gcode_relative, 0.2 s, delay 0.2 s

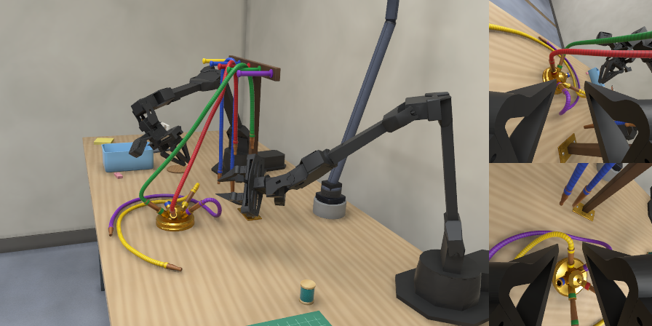R 400 -201 155, -53 31 -79, -15 88 44, 30. L 396 40 157, 49 -82 -30, -38 -51 77, 35. Camera 893 1010 570, -48 -83 -30, -87 49 4

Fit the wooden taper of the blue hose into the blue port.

T1 G91 G1 X-17.2 Y10.4 Z-5.4 A-6.0 B5.1 C-1.0 S29.7
T2 G91 G1 X-0.1 Y0.2 Z-0.4 A0.0 B0.0 C0.0 S34.6
